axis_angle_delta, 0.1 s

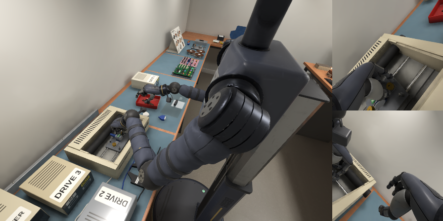R 503 -229 180, 56 10 -82, 77 31 56, 32, tips 15 15 124, 15 79 125, 6 43 74, -10 41 66, -21 39 59. L 525 -27 62, 0 0 -100, -96 27 0, 3, tips 2 -32 125, 30 -56 126, 6 -45 69, -10 -42 62, -22 -41 56. Base. Camera 130 491 764, 21 -74 -63, -93 -35 10

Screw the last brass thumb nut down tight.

right position: 0.0 0.0 0.0; gripper: 3.2; thumb: 0.0 0.0 0.0; middle: 0.0 0.0 -0.1; ring: 0.0 0.0 0.0; little: 0.0 0.0 0.0
left position: 0.0 0.0 0.0; gripper: 1.1; thumb: 0.9 0.6 -0.1; index: -0.8 -0.7 0.0; middle: 0.0 0.0 -0.1; ring: 0.0 0.0 0.0; little: 0.0 0.0 0.0
base: 0.0 0.0 0.0
